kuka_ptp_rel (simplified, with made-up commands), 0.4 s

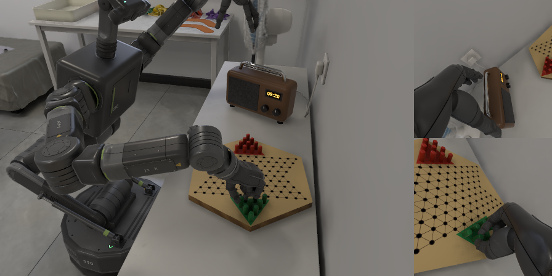R joints 117 56 -88 74 108 -67 -26, 650 -331 53, 0 0 -100, 74 67 0, 1, tips 15 35 124, 16 57 125, 6 45 62, -10 43 56, -22 42 51. L joints 154 33 -85 87 98 -100 55, 512 137 330, 0 0 -100, -100 0 0, 96, tips 15 12 123, 21 -106 124, 4 -106 125, -13 -107 122, -28 -104 102. Torso joints 105. Base. Camera 734 -895 625, -24 78 -57, 96 29 0

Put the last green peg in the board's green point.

R: PTP_REL {A1 -0.63, A2 0.24, A3 0.00, A4 0.36, A5 -0.14, A6 0.60, A7 -0.09}
R: GRIP(0.2)
R: SET_thumb({thumb_x -1.8, thumb_y -10.3, thumb_z 3.1})
R: SET_index({index_x -1.8, index_y 10.3, index_z 3.5})
